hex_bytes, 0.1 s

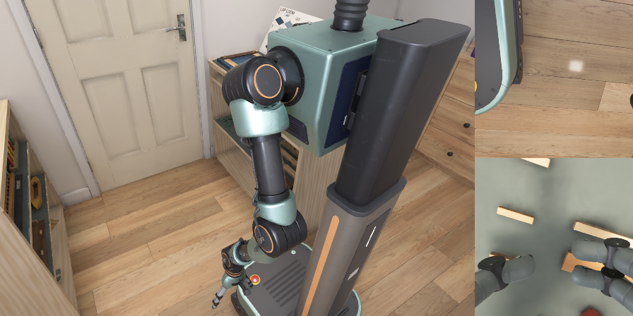R 287 610 1387, -1 100 0, 63 1 77, 26, tips 0 -22 130, 12 21 131, -12 21 131. L -14 1051 523, -5 100 -4, -82 -6 -57, 126, tips 0 75 145, 12 -74 147, -12 -74 147. Base. Camera 1480, 0 62 78, 100 0 0

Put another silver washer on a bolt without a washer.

7F97FE7FB800800800CB38008008008008008008008008008057FE7FE80080080000080080080080080080080080080079E7E480D
